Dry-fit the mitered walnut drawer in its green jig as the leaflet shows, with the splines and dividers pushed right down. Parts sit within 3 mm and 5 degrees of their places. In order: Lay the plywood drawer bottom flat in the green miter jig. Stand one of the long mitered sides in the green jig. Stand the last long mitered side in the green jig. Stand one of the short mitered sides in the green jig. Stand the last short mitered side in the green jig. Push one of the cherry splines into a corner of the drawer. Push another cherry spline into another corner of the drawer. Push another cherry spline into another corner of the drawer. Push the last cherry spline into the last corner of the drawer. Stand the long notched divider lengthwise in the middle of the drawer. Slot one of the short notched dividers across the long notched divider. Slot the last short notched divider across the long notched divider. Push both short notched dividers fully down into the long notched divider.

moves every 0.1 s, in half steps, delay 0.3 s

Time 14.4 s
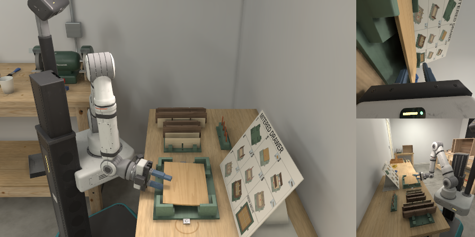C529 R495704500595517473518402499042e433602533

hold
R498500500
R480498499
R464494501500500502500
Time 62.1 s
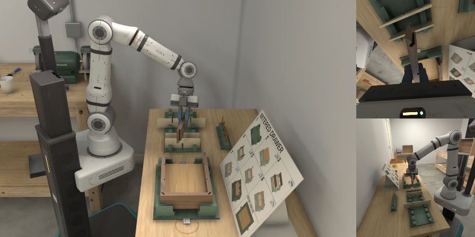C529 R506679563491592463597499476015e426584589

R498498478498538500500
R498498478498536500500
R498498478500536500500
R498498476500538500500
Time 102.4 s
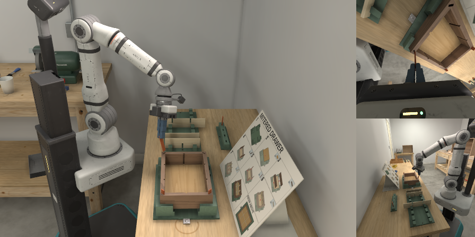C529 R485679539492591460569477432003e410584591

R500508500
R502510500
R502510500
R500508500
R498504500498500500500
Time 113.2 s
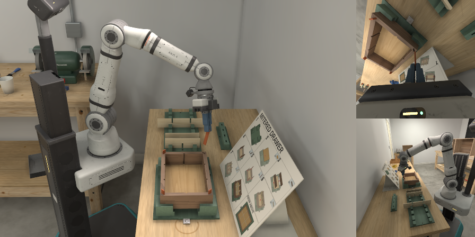C529 R530674542509592461567524571003e440587584

hold
hold
hold
hold
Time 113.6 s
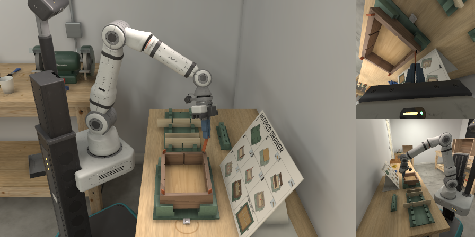C529 R530679540509592461566524571003e441587583

R500502500
R500506500
R500508500
R500508500
R500508500
R500508498
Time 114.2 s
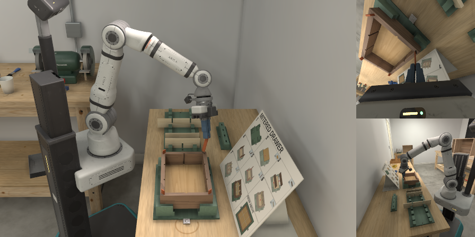C529 R530680540509592461566524571003e442587583

R502506500498500500500
R504502500498500498500
hold
R504502500500500498500
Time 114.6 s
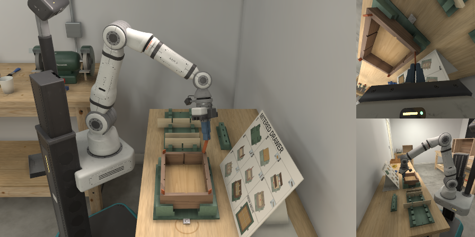C529 R530681540509592461566524571003e442588583

R502502500500500496500
R498502500501500490500
R494502498503500486500
R492502499505500484500
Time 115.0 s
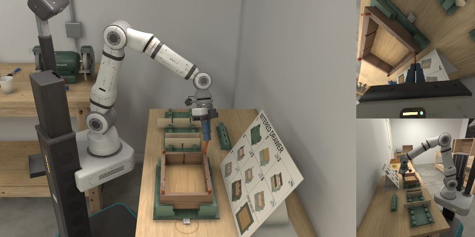C529 R531682540510591460566524571003e443588583

R492504497507500487500
R494506496509500489500
R494506494509500491500
R494508494509500491500
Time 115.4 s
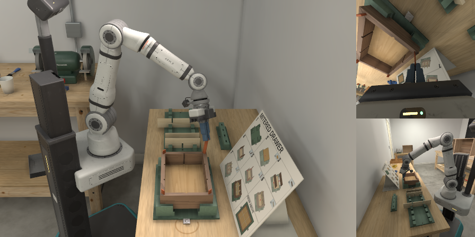C529 R530682540518590461568517571003e438586583

R494512496511500491500
R496514496510500493500
R496514496508500495500
R496512498506500498500
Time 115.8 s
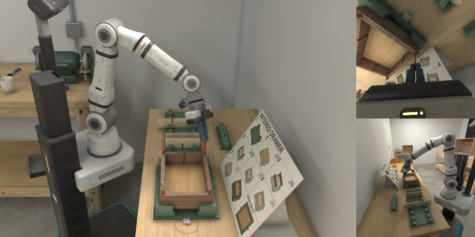C529 R528682539525591467569508572003e434586583

R498512498
hold
hold
R500522500
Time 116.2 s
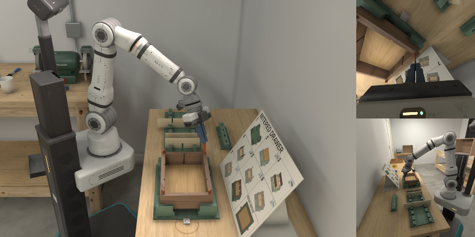C529 R527683538530591471569500572003e432585583

R500532500
R500538500
R498538500
R498540500
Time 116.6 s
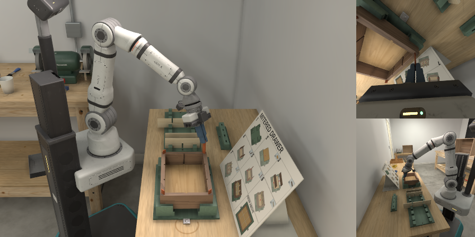C529 R527683538530591471569500572003e433585583

R498540500
R500540500
R500538500
R500534500
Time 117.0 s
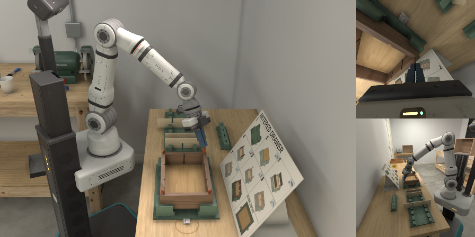C529 R527689538530591471569500572003e435586582

R498530500
hold
R498518500
hold
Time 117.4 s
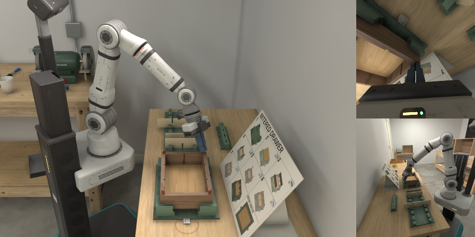C529 R527694538530591471569500572003e438587581

hold
R500510500
R500502500502500504513
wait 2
R500500500
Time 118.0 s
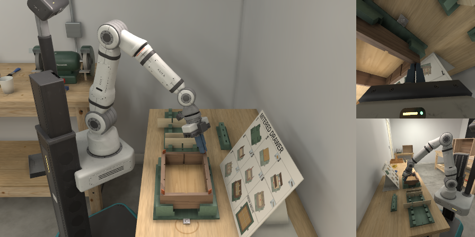C529 R527694538530591471569500572003e438587581

hold
hold
R500478500
R498458506
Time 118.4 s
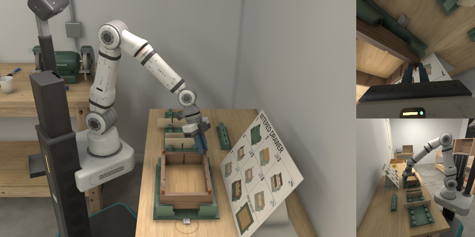C529 R527695538529592472569500572016e438587581

R490452529500492500503
R480462558500484502500
R474476582502478502500
R471490596502474502500
R469502601502474502500
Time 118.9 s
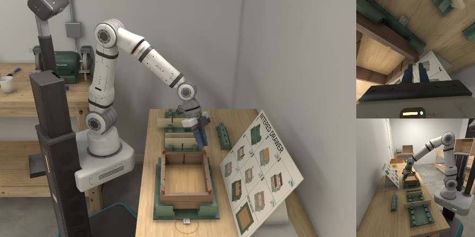C529 R527688540529592473567500574016e434586583

R470506603502474502503
R470508603502472502500
R469510601502472502500
R469514601502472502500
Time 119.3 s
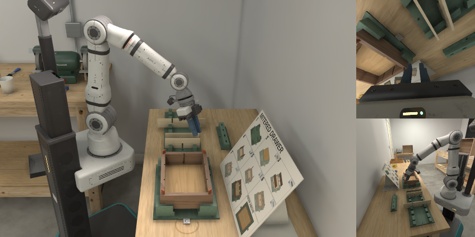C529 R521685559533592479554501584019e422584588

R470516603502474500500
R470518603502474500500
R470518603502472500500
R469522601500472500500
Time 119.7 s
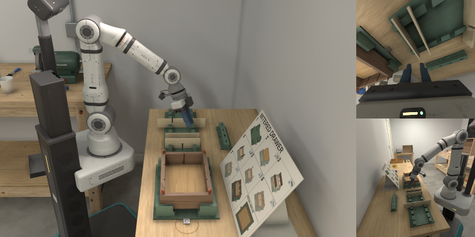C529 R514687581535593486536501593022e413584589

R471524598500474498500
R473528594502474498500
R474530586502476498500
R479528570502482498500
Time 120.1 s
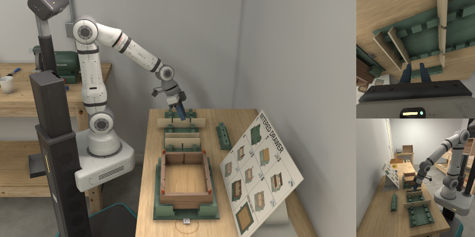C529 R507690602538592493517501599022e410584588

R486524551502488500500
R492514527502492500500
hold
R500500500500500500500
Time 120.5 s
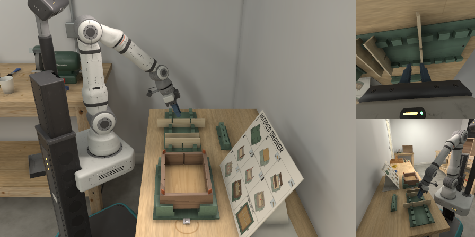C529 R502696620540592499501501600022e413584588

hold
hold
R506514502
R514530501500500500497
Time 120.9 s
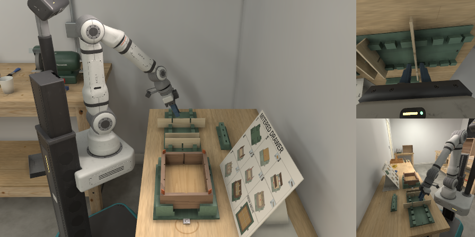C529 R501698623540592501498500600022e414584589

R520544501
R522546500
R520542501500500500497
R516534501
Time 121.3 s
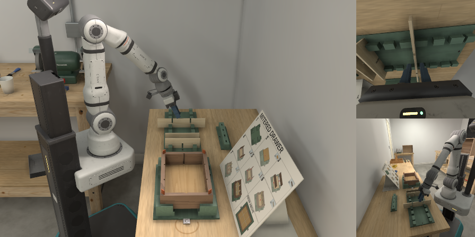C529 R502701623540592501498500600022e418584591

R508518499
hold
hold
R500500500500500500482
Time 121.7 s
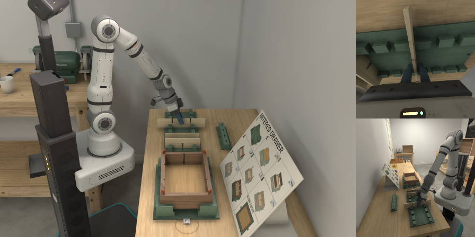C529 R507710623540592501498500600018e429585596

R500500500
hold
hold
hold
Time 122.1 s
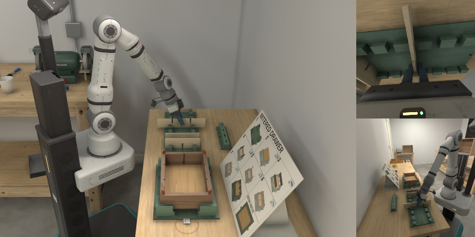C529 R507710623540592501498500600010e429585596

hold
R500476500
R500452500
R498428500
R500418494500502500500
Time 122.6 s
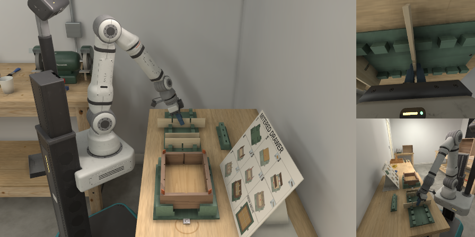C529 R507710623540592501498500600005e429585596

R501426466498512500500
R501444432496524500500
R503462411496532500500
R505474405494536502500
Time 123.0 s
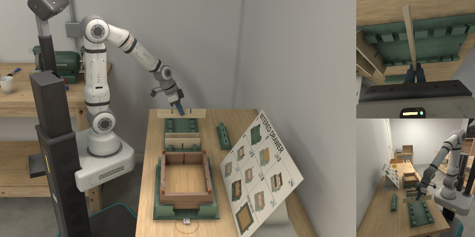C529 R507695622540592500499500600005e418584591

R505480403494538502500
R505482403494538502500
R503484402494538500500
R503486402494536502500
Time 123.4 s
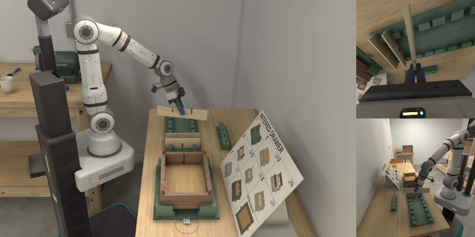C529 R508687604537592488522503597005e410584587

R503486404494536502500
R501488404494538502500
R501490404494538502500
R503490404494536504500
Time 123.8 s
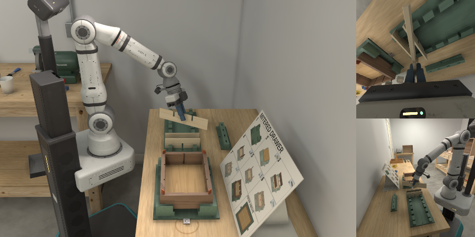C529 R508684583531592477547507588005e409584588

R503490404494536504500
R501490404496538504500
R501492406496538504500
R501494406496536504500
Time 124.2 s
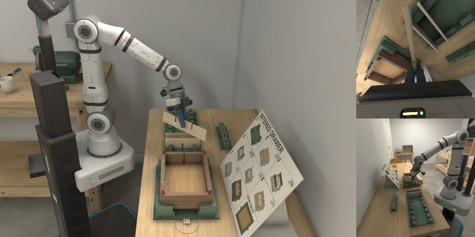C529 R509681563521592467568511572005e413584589

R501496406496536504500
R501498406496536504500
R501498406496536506500
R501500408496538506500
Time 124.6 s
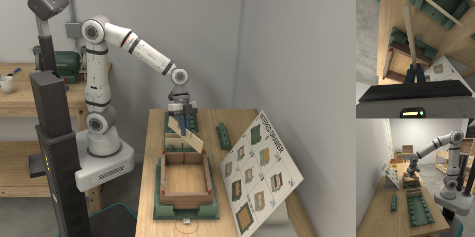C529 R509680543508592461585514551005e421584588

R501502408498538504500
R499504410498536504500
R500510414498532504500
R500520426498528504500
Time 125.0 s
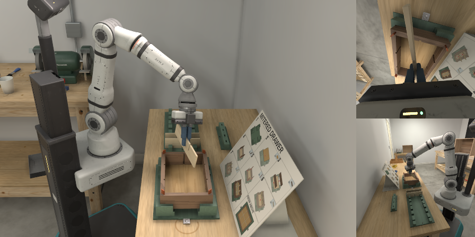C529 R509679524494591460595518526005e433585582

R501534456498518502500
R501540484
R500526500500500500500
R500510502
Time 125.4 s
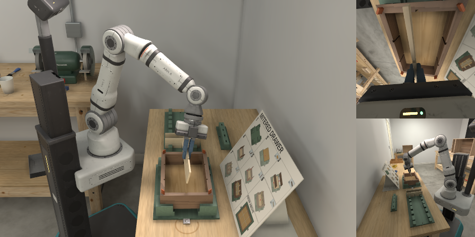C529 R509683507482591462598521504005e444589573

hold
hold
hold
R500502500
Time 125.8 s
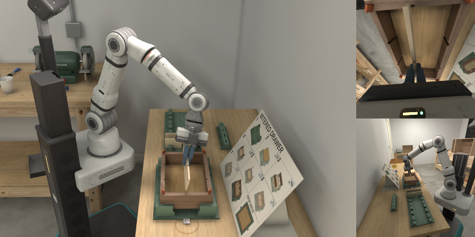C529 R509688506482591462598521503005e448591570

R500506500
R500508500
R500510500
R500510500
R500508500
R500504498
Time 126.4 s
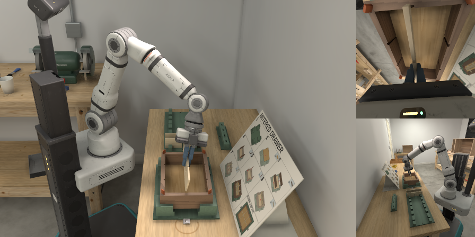C529 R509689506482591462598521503005e448591570

R500502496498500500500
R500504496496502500500
R500506500496502500500
R502504502498500500500
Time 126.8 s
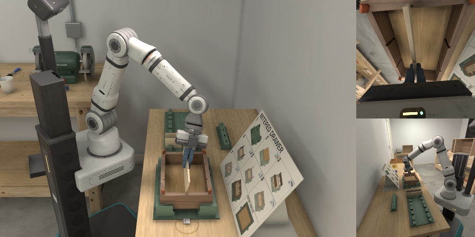C529 R509690506482591462598521503005e449591570

R504502500
R504502500
R502502500500500498500
R500502502501500490500
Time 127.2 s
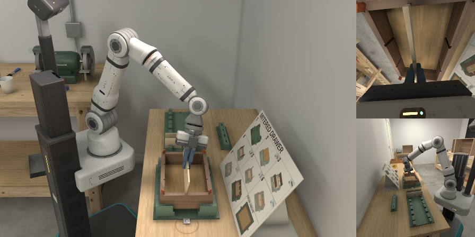C529 R509691506481589460598522502005e449592570

R498502500501500482500
R496506500500500478500
R496508500501500480500
R496510500501500484500
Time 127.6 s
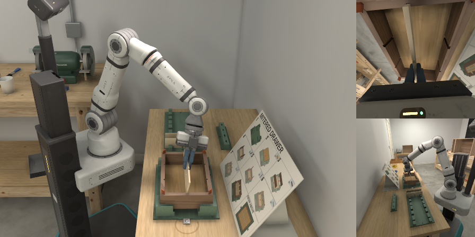C529 R509692506484590460598519502005e449591570

R496514500501500488500
R496514500501500492500
hold
hold
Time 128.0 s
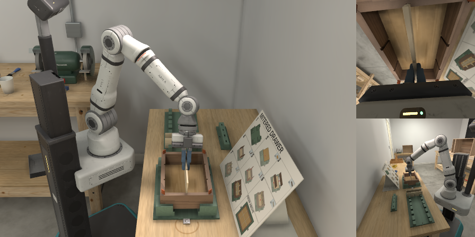C529 R509692506497592460600504502005e443589572

R498520500
R498530500
R498534500
R498534500
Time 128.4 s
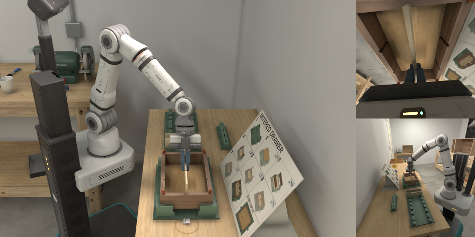C529 R508693506501592460600500502005e441589572

R498536500
R498536500
R498536500
R498534500
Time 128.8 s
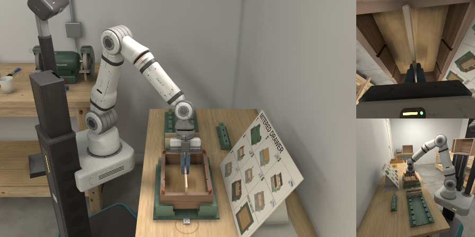C529 R508698506501592460600500502005e444589571

R498532500
R498528500
R498522500
hold
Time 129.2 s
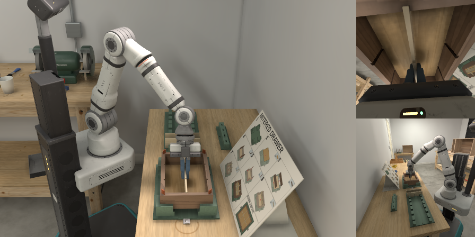C529 R508703506501592460600500502005e446591569

hold
hold
R498510500
R498502500502500502513
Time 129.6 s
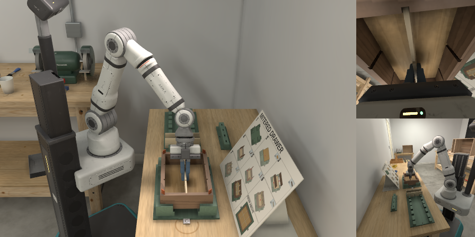C529 R508705506501592460600500502006e447591568

hold
hold
hold
hold
hold
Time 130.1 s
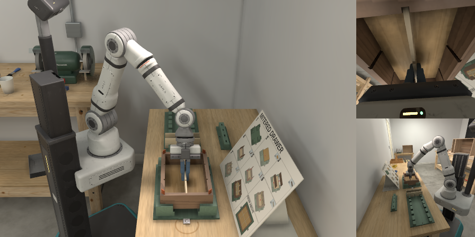C529 R508705506501592460600500503007e447591569

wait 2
R500476500
R500452500
R499434508500496500500
R498434520502490502500
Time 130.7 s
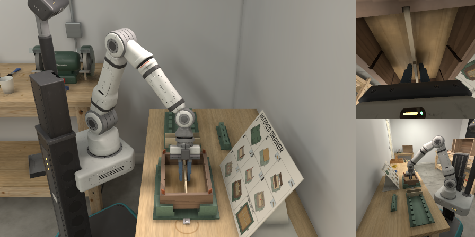C529 R508705506500592461600501502018e447591568

R497450540504478504500
R496472556506470504503
R495488567508466505500
R495494567508464505500
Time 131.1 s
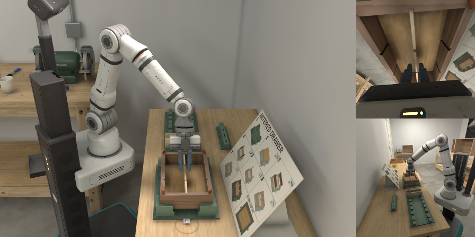C529 R508693508501592461600501506018e440588573

R497496566506462504500
R495498567506464502500
R495498567506464502500
R495500567506464502500
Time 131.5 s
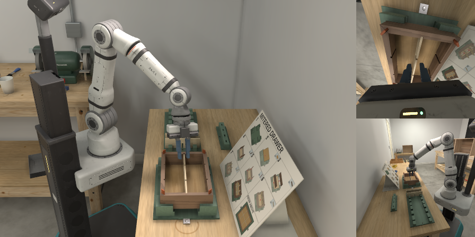C529 R507689521507594467595503530021e432586580

R497502566506464502500
R497502566504464502503
R497502566504464500500
R495504567504464500500
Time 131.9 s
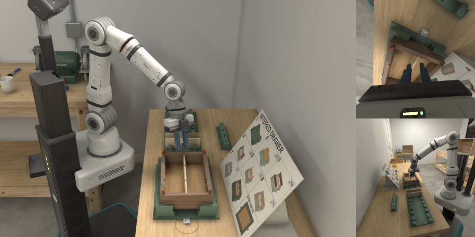C529 R506688535514595473584503554021e425584585

R495504567504464498500
R495506567502464498500
R495506567502462498500
R497506566502462496500
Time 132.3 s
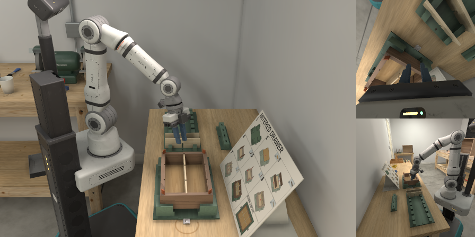C529 R505689549520596480566502575024e418584588

R497508566502464496500
R495510567500464496500
R495512567500464496500
R495514565500464494500
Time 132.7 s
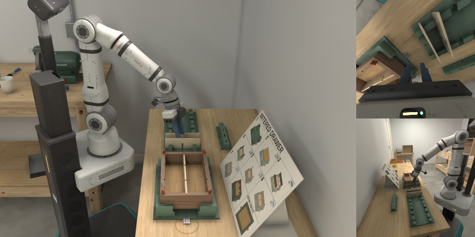C529 R504690564526596488544500590024e412584590

R497514562500466494500
R496516558500468494500
R498516548500474494500
R497514534500482496500
